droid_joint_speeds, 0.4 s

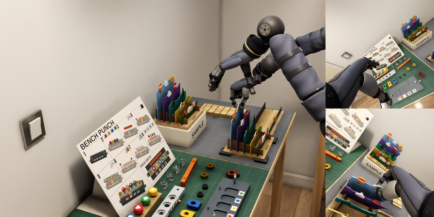R joints 63 8 -83 101 23 -96 85, 501 71 187, 6 -1 -100, 100 -1 6, 0, tips 15 38 124, 16 57 125, 7 45 63, -10 42 56, -22 42 51. L joints 3 73 39 118 79 -100 17, 404 459 431, 0 0 -100, -100 0 0, 96, tips 15 12 123, 21 -106 124, 4 -106 125, -13 -107 122, -28 -104 102. Torso joints 811. Base. Camera 50 1599 929, 42 -80 -43, -89 -45 -4

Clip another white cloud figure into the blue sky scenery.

[-0.01, 0.01, 0.01, 0.00, 0.00, 0.02, 0.00, 1.00, 0.000, 0.000, 0.000, 0.000, 0.000, 0.000, 0.000, 0.000, 0.000, 0.000, 0.000, 0.000, 0.000, 0.000, 0.000, 0.00, 0.00, 0.00, 0.00, 0.00, 0.00, 0.00, 0.00, 0.000, 0.000, 0.000, 0.000, 0.000, 0.000, 0.000, 0.000, 0.000, 0.000, 0.000, 0.000, 0.000, 0.000, 0.000, 0.000, 0.000, 0.000, 0.000]
